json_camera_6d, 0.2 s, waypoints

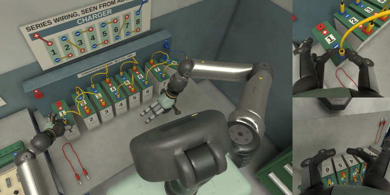R 70 86 1079, -30 67 68, -80 21 -56, 25, tips 0 -22 129, 23 103 129, 0 20 130, -23 103 129. L -426 124 1102, 6 -29 96, 97 23 1, 11, tips 0 17 143, 23 -77 145, 0 -11 146, -23 -78 145. Base. Camera 1918, 2 -57 -82
{"right": {"position": [0.070, 0.086, 1.079], "rotation": [0.517, 0.714, -0.472, -0.800, 0.207, -0.564], "gripper": 0.025, "thumb": [0.000, -0.022, 0.129], "index": [0.023, 0.103, 0.129], "middle": [0.000, 0.020, 0.130], "ring": [-0.023, 0.103, 0.129]}, "left": {"position": [-0.426, 0.124, 1.102], "rotation": [0.219, -0.931, -0.292, 0.974, 0.227, 0.005], "gripper": 0.011, "thumb": [0.000, 0.017, 0.143], "index": [0.023, -0.077, 0.145], "middle": [0.000, -0.011, 0.146], "ring": [-0.023, -0.078, 0.145]}, "base": [0.000, 0.000, 0.000]}

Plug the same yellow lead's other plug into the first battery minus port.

{"right": {"position": [0.071, 0.085, 1.079], "rotation": [0.519, 0.713, -0.471, -0.799, 0.207, -0.565], "gripper": 0.025, "thumb": [0.000, -0.022, 0.129], "index": [0.023, 0.103, 0.128], "middle": [0.000, 0.021, 0.131], "ring": [-0.023, 0.103, 0.129]}, "left": {"position": [-0.426, 0.128, 1.096], "rotation": [0.218, -0.932, -0.289, 0.974, 0.227, 0.005], "gripper": 0.011, "thumb": [0.000, 0.017, 0.143], "index": [0.023, -0.077, 0.146], "middle": [0.000, -0.012, 0.146], "ring": [-0.023, -0.077, 0.145]}, "base": [0.000, 0.000, -0.001]}
